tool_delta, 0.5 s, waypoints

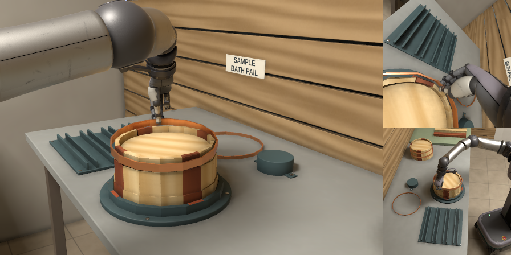R -77 253 891, 7 97 -22, -13 22 97, 0, tips 12 34 104, 20 43 104, 5 45 105, -9 36 47. Base. Camera 380, 0 29 96, 100 0 0

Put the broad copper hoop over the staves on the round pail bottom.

R497500500501500500500t508541469i495482490m498479485r500500500
